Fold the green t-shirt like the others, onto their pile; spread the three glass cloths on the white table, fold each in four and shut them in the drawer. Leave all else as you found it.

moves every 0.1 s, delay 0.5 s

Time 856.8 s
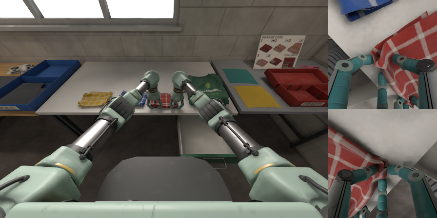C549 R521647385497600501500501400021t500481646i516509647m484509647e549586319 L484648386503600501500499600036t500528646i521488647m477487646e456583320 E500549

Ri498498499 L499499497i496503500m504502500
Rm506496499 L499500497t500496500i495503500m504503500
Rm506496499 L499500497t500495500i495503500m504503500
Rm507496499 Lt500495500i495503500m504503500
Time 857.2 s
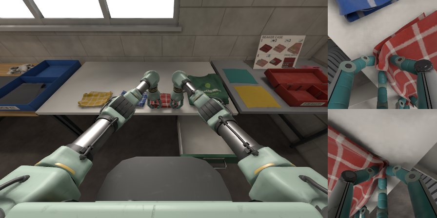C549 R521647386497600501500501400014t500484647i512508648m488507647e549585319 L484648387503600501500499600028t500525646i516490647m481489646e457582320 E500549

Rt500504498i492494495m508495495 Lt500495500i495503499m505504499
Rt500514494i480487487m519489486 Lt500494500i494503499m506504499
Rt500523488i470482477m528484475 Lt500494499i494503499m506504499
Rt500523486i469482474m528484473 Lt500499499i495503499m506503499
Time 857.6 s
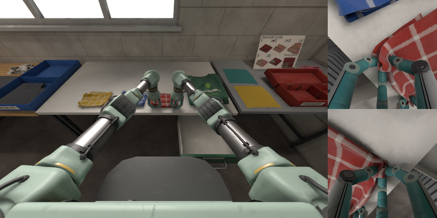C549 R521647386497600501500501400011t500482646i511508648m492505648e548585320 L484647387503600501500499600018t500521647i511494647m485491647e459580320 E500549

Rm528484474 Lt500500499i495504499m506504499
Rt500522487 Lt500494498i494504496m507505496
Ri471482475 Lt500484493i483510487m518511488
Lt500475487i474516476m527517477
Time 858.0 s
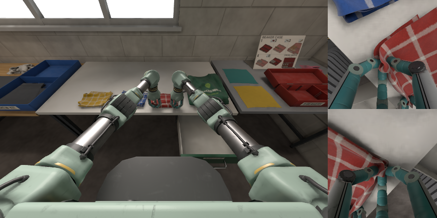C549 R521648386497600501500501400005t500485645i509506646m496502646e548585320 L484647388503600501500499600010t500517647i507496647m488493647e459580320 E500549

L498500496500500501500t500474484i471518472m529518474
Lm528517475
hold
R500497498 L498497496
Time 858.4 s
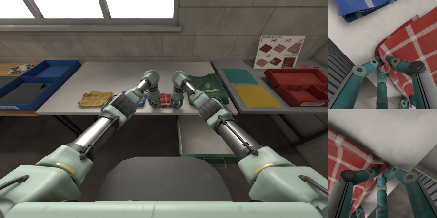C549 R521648386497600501500501400003t500486645i508506646m496501646e548585320 L484647387503600501500499600005t500517647i504498647m491494648e459580320 E500549

R501492499502500500500 L498493496502500500500
R501485500504500500500 L498485497504500500500
R502477500506500500500 L498477497506500499500
R501471501507500500500 L498470499507500499500
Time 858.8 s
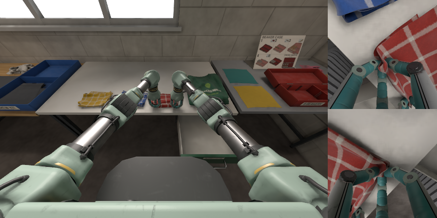C549 R521648386497600501500501400003t500486645i508506646m496501646e548585320 L484648387503600501500499600001t500513646i503497646m493496646e459580320 E500549

R501467501508500501500 L498467499508500500500
R501466503508500501500 L499466500508500500500
R501467504508500500500i475485478 L499467501508499500500
R501467505508500500500 L499468503508499500500
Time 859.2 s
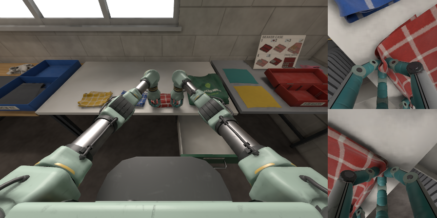C549 R521645387497600503500503400003t500486645i508506646m496501646e549585319 L484645387503600503500497600001t500513646i503497646m493496646e456582319 E500549

R500468505508500500500 L499468505508500500500
R500468505508501500500 L499468505508500500500
R500468505508500500500 L499468506508500500500
R501468505509500500500 L499467505509500499500
